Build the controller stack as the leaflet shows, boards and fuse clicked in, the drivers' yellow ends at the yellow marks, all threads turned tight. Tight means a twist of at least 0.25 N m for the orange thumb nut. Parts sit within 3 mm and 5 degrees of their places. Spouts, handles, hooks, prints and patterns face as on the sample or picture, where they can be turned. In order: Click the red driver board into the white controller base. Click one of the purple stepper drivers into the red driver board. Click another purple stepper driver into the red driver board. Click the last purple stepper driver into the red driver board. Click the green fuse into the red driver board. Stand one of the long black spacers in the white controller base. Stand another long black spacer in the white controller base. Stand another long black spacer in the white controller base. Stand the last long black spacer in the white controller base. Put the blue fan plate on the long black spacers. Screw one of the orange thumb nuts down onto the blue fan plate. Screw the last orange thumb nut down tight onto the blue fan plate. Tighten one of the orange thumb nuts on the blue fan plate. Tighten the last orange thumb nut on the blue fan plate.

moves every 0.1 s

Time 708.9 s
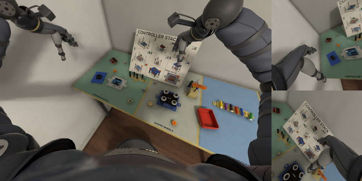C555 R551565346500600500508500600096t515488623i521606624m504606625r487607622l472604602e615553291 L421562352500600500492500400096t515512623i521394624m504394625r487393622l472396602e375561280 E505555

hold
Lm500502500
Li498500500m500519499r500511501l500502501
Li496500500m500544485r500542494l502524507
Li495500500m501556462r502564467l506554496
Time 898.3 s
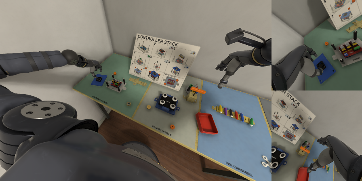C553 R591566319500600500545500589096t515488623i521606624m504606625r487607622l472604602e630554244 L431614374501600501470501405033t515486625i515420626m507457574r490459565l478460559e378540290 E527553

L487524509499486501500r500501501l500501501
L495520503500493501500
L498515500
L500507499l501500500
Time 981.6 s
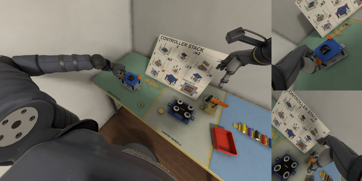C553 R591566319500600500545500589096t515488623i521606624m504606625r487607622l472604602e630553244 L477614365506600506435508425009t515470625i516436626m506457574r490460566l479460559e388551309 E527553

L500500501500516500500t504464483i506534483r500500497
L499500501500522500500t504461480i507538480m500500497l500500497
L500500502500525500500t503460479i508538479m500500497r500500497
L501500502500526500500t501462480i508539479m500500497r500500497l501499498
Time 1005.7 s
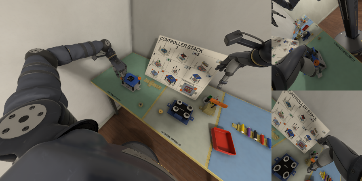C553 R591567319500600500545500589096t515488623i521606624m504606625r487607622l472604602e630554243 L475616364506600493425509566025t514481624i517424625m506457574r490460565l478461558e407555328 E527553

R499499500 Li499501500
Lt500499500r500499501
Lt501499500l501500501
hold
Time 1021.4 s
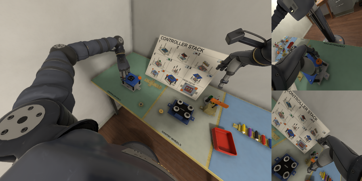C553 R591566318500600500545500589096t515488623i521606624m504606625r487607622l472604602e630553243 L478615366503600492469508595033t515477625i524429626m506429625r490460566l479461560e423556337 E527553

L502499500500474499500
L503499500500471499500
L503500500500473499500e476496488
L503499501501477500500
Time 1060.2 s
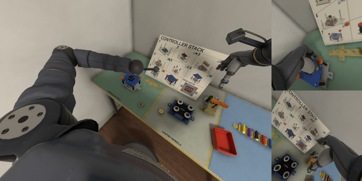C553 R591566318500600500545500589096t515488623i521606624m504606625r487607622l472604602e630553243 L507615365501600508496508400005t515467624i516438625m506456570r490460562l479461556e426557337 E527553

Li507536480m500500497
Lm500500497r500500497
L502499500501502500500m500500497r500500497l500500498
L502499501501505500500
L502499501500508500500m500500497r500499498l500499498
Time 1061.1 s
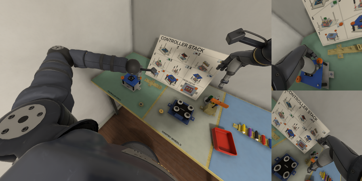C553 R591566318500600500545500589096t515488623i521606624m504606625r487607622l472604602e631553243 L507615365502600508482508402005t517467624i515438625m506456564r490459557l479460552e422557336 E527553

L503499500501501500500
Lt502463481r500499499l500499499
hold
hold
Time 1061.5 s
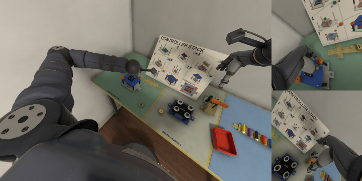C553 R591566318500600500545500589096t515488623i521606624m504606625r487607622l472604602e630553243 L507615365501600509482509402006t517467624i515438625m506455563r490458556l478458551e422557336 E527553

L505499500500506500500e497494500
L506499500500511500500e494495498
L505499500500509499500
L506499499500505499500
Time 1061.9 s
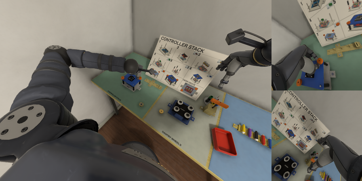C553 R591566318500600500545500589096t515488623i521606624m504606625r487607622l472604602e631553243 L507615366502600509473509404000t510453618i516443623m506455563r490458556l478458551e420556335 E527553

Lt509465482i508536479m500500499r500499500
R503500497 Lt508484491i507530482
Li506529483
Li506530483
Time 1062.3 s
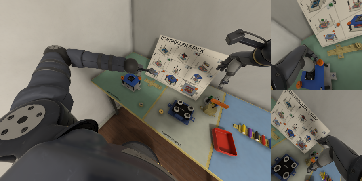C553 R591566318500600500545500589096t515488623i521606624m504606625r487607622l472604602e631553242 L508615366502600509473509404000t510445616i517445623m506455563r490457556l478458551e420556334 E527553

Lt509483491i507532482
L504499492i507532481
L503499492t510483490i507533480
Lt510482490
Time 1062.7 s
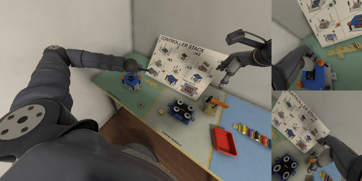C553 R591566318500600500545500589096t515488623i521606624m504606625r487607622l472604602e630553242 L507615366502600509473509404000t509445616i517446624m506455563r490457556l478458551e419556334 E527553

Li507533480
L501499498500500500500
Lt510482489
Lt510482488i507531481
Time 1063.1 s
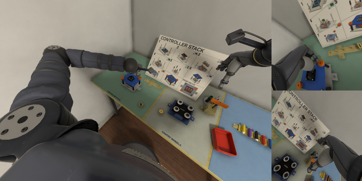C553 R591566318500600500545500589096t515488623i521606624m504606625r487607622l472604602e630553242 L507615367502600509473510404000t508445616i517449623m506454563r490457556l478458551e419556334 E527553

Lt510482487
Li508529482
L500499498500500500500t509484488i508527483m500500499r500499499
Lt508491494i507520490m500499498r500499498l500499498
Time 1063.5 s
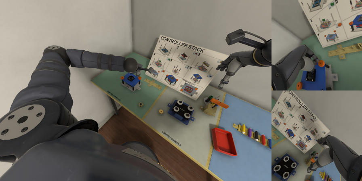C553 R591566318500600500545500589096t515488623i521606624m504606625r487607622l472604602e630553242 L507615368502600510474510404000t508445615i517452622m506454562r490457556l478458551e419556334 E527553

Lt506498498i504511496m500499498
Lt505505502i503503501m500499498r499499498
Lt504512504i501496503m500499498r499499498l500499498
Lt501515505i495493503m500501501r500500501l500500501
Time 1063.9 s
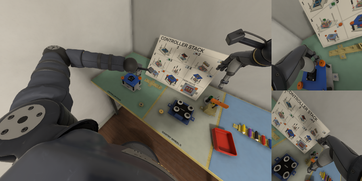C553 R591566318500600500545500589096t515488623i521606624m504606625r487607622l472604602e631553243 L507615368502600510474510404000t511451617i521448626m506453560r490456554l478457548e419556334 E527553

Lt501512504i497495502m500502504r500501503l501502503
Li499498501m500502506r500502505l501502505
L500500500500500500500t502505503i499501500m500502505r500502504l501502504
Lt503505503i499502499m500501504r500501503l501501503
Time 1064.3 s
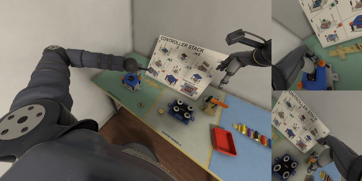C553 R591566318500600500545500589096t515488623i521606624m504606625r487607622l472604602e630553243 L507615368502599510474510404000t511456619i519445627m506456566r490458559l478459553e419556334 E527553

Lt503504504i499502499
Lt503503503i499502499r500500501
Lt503502503i500498500r500500501
Lt503506502i500496500m500500501l500500501
Lt503515503i499485502m500500504r500501503l500500502
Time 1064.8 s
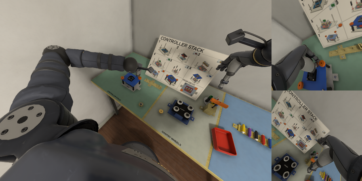C553 R591566318500600500545500589096t515488623i521606624m504606625r487607622l472604602e630553243 L507614368502599510474510404000t511456621i518447626m506456568r490458560l479460554e419556335 E527553

Lt503524503i499478502m500500506r500501505l500500503
Lt502526503i499479500l500500503
Lt504528503i498486498m500500503r500501503
Lt505519501r500500502
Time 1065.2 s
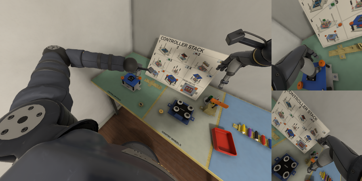C553 R591566318500600500545500589096t515488623i521606624m504606625r487607622l472604602e630553243 L507615368502599510473510404023t513479623i517428628m506456573r490460565l478460558e419556335 E527553

Lt502505501l500501501
Lt501497501i499500499
Lt499494501
Ll501500501
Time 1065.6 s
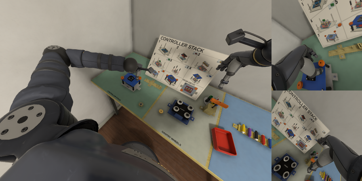C553 R591566318500600500545500589096t515488623i521606624m504606625r487607622l472604602e630553243 L507615368502599510473510404027t516483624i515426625m506456574r490460566l478461559e419556335 E527553

Ll501500501
Lt500499500
hold
hold
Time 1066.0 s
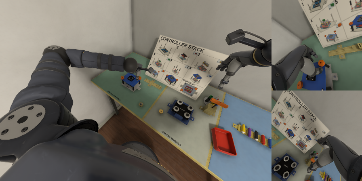C553 R591566318500600500545500589096t515488623i521606624m504606625r487607622l472604602e630553243 L507615368502599510473510404025t515481625i515426625m506456574r490459566l479461560e419556335 E527553

hold
hold
hold
hold
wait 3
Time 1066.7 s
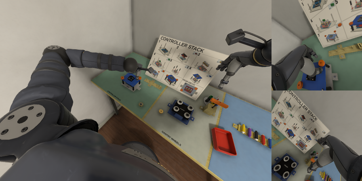C553 R591566318500600500545500589096t515488623i521606624m504606625r487607622l472604602e630553243 L507615368502599510473510404025t515481625i515426625m506456574r490459566l479461560e419556335 E527553

hold
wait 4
L502500496t500496500i500503500
L503501493499498500500t500495500i500505500
L504501493499494500500t500498500i500501500
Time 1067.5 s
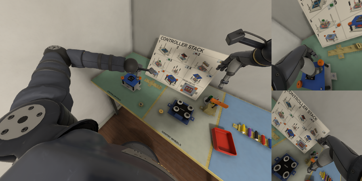C553 R591566318500600500545500589096t515488623i521606624m504606625r487607622l472604602e630553243 L507615366502600509474510404021t515478625i515428625m506456574r490459566l479461560e420556335 E527553

L504501494499490500500t501489498i501511498m500500499r500500498l500500499
L505501494499488500500t503477494i503522494m500500497r500500497l500500497
L504501495499488500500t503472490i504528490
L503500496500491500500t500506501i499495501m500500502r500500501l500500501
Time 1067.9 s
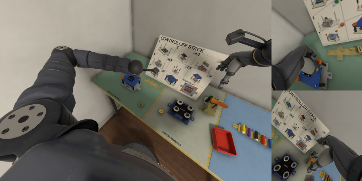C553 R591566318500600500545500589096t515488623i521606624m504606625r487607622l472604602e630553243 L509616364501600508490508401007t514468623i517436624m506456571r490460564l479461557e425558337 E527553

L503500496500495499500t501509502i498494501m500500502l500500502
Lt502511502i498493501m500500502
Lt500506501i498496501m500500501
Lt500501500i499499500
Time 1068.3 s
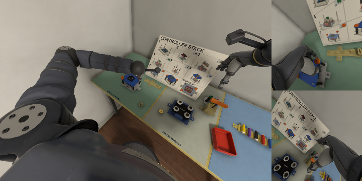C553 R591566318500600500545500589096t515488623i521606624m504606625r487607622l472604602e630553243 L509616363501600508495508400020t515478624i515429625m506456574r490460566l479461559e427558338 E527553

Lt500498500i500502500
hold
hold
hold
L498499503500499501500
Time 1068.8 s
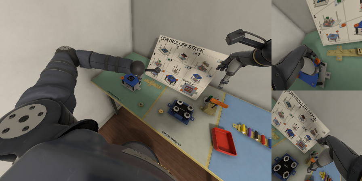C553 R591566318500600500545500589096t515488623i521606624m504606625r487607622l472604602e630553243 L509616363501600508495508400018t515476624i515430626m506456574r490460566l479461559e427558338 E527553

L497499505
hold
hold
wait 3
Lt500495500i500506500
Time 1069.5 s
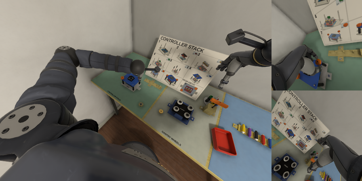C553 R591566318500600500545500589096t515488623i521606624m504606625r487607622l472604602e630553243 L509615365500600508495508400018t515476624i515430626m506456574r490460566l479461559e427558338 E527553

hold
Li500506500
Lt500496500i501506500
Lt500496499i501505499
Lt501488497i502513496m500500498r500500498l500500498
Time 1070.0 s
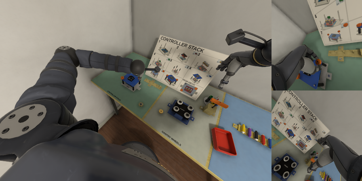C553 R591566318500600500545500589096t515488623i521606624m504606625r487607622l472604602e630553243 L509615365500600508495508400009t515471624i515437626m506456573r490459565l478461558e427558338 E527553

Lt502481493i503520492m500500497r500500497
Lt502479493i503521492l501500497
Lt502478493i503522492m500500497r500500497
Li504521492m500500497r500500497l501499498
Lt503479493m500500497l501499498
Lm500500497r500500497l500500498
Lm500500497l500500498
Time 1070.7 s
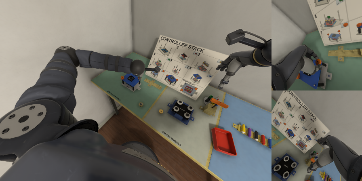C553 R591566318500600500545500589096t515488623i521606624m504606625r487607622l472604602e630553243 L509616365500600508495508400008t515470624i517437626m507456567r490460560l479460554e427558338 E527553

L500499500
Lm500500497r500499497l500499498
hold
Lt503479493m500500497l500499498
hold
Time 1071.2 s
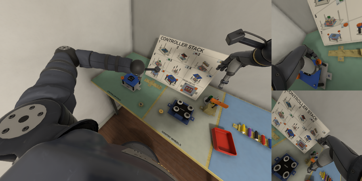C553 R591566318500600500545500589096t515488623i521606624m504606625r487607622l472604602e630553243 L509615365500600508495508400008t515470624i517437626m507456564r490459557l478459552e427558338 E527553

Lm500499498r499499499l500499499
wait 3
L500498500
L500497500
L500496500
Lt504479493r500499500
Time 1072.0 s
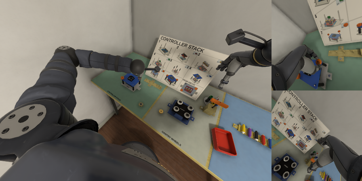C553 R591566318500600500545500589096t515488623i521606624m504606625r487607622l472604602e630553243 L508615365500600508495508400009t516470624i517437626m507455563r490457556l478458551e427558338 E527553

hold
hold
L501496500
hold
L501495500
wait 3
Lt505477492
L500496499
hold
hold
L500496499
hold
L500495499
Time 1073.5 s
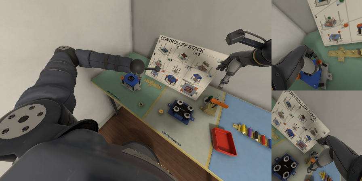C553 R591566318500600500545500589096t515488623i521606624m504606625r487607622l472604602e630553243 L509615365500600508495508400009t518471625i517438625m507455562r490457556l478458551e427558337 E527553

hold
hold
hold
Lt500478492i502518493
